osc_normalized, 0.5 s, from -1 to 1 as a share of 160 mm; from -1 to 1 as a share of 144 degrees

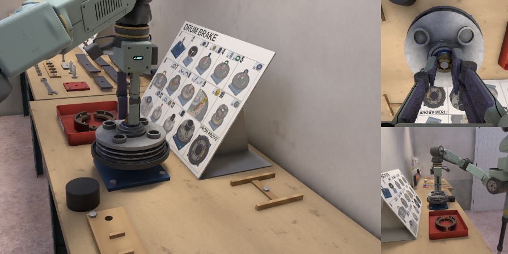R 623 47 133, 0 0 -100, -34 94 0, 21. Base. Camera 672 -670 410, 9 92 -39, 100 -7 7

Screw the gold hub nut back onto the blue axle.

[0.000, 0.000, 0.000, 0.000, 0.000, -0.282, 0.84, 0.000, 0.000, 0.000]
